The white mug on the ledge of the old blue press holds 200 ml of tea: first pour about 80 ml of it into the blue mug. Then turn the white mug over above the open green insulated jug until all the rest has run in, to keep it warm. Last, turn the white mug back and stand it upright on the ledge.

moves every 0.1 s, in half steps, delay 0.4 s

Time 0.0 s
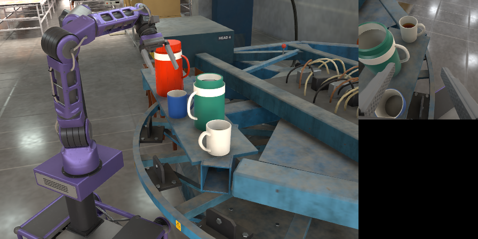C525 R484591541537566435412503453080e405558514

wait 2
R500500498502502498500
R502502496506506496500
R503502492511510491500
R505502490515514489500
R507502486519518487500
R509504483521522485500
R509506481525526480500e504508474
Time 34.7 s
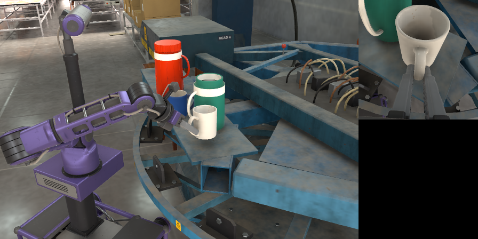C525 R506630496558567547565497424013e387612452

R500500500502500500500
hold
hold
hold
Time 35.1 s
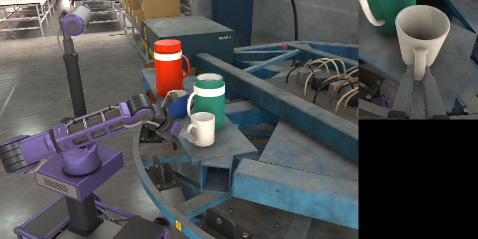C525 R505635497557566549566499425013e385617450

R500500500
R500502500
R500504500
R500498500
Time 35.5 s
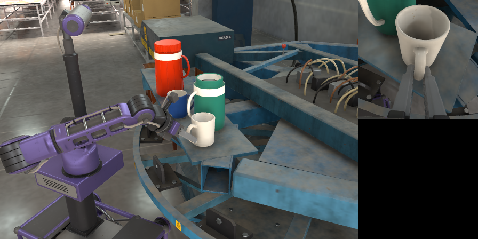C525 R505635496557566549566499425013e385618450

hold
hold
hold
hold
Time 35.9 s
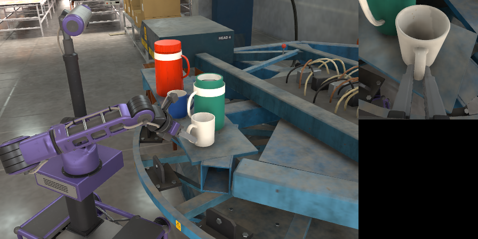C525 R505635496557565550566499425013e385618450

hold
hold
hold
hold
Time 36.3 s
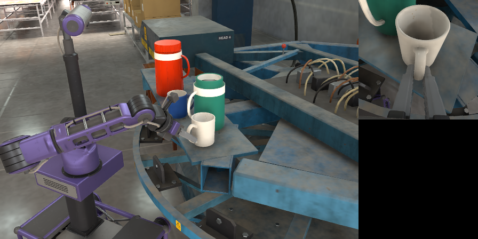C525 R505635496557566549566499425013e385618450

hold
hold
hold
R500500500500500500526
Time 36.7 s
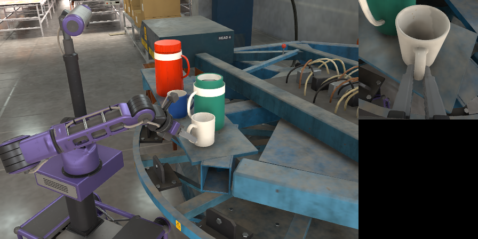C525 R505635496557566549566499425013e385618450

hold
hold
hold
R498500498500500500505
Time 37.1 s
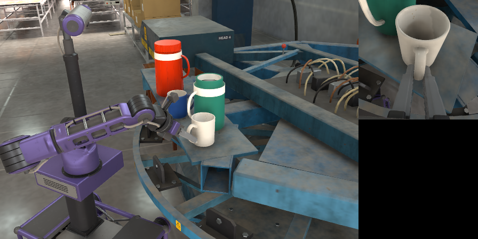C525 R505635496557566549566499425013e385618450

R494494494
R487484491
R481470483
R475456478
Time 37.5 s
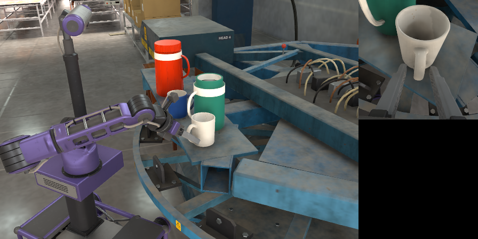C525 R505635496557566549566499425044e385617450

R468440472e482490507
R466432472e486488507
R472436476e490486507
R481446483
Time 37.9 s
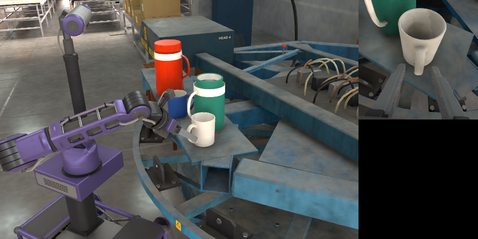C525 R502631494557566549566499425044e383617451

R489464491
R494478494
hold
hold
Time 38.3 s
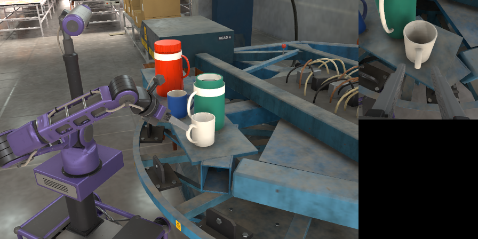C525 R496617488557566549566499425044e380614452

hold
R500500500
hold
hold
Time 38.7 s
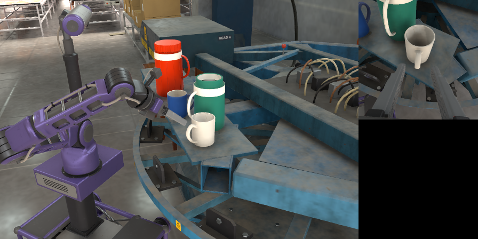C525 R495613487557566549566499425044e380611453

hold
hold
hold
hold
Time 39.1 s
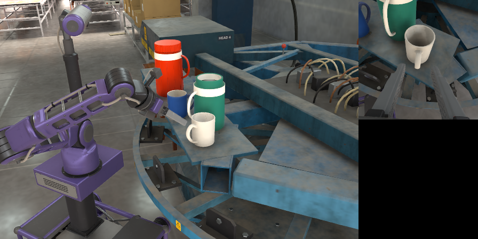C525 R495613487557566549566499425044e380612453

hold
hold
hold
hold
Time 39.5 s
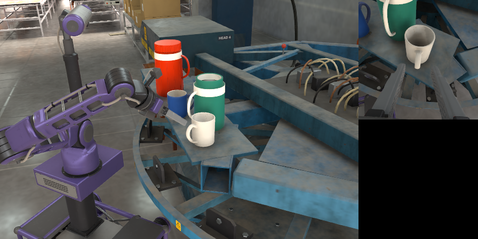C525 R495613487557566549566499425044e380612453

hold
hold
hold
hold
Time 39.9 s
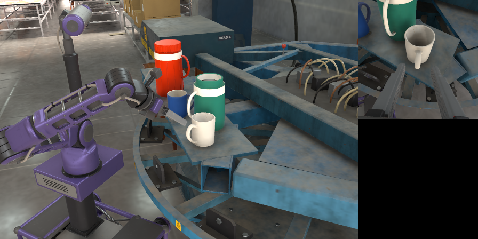C525 R495613487557566549566499425044e380612453

hold
hold
hold
hold
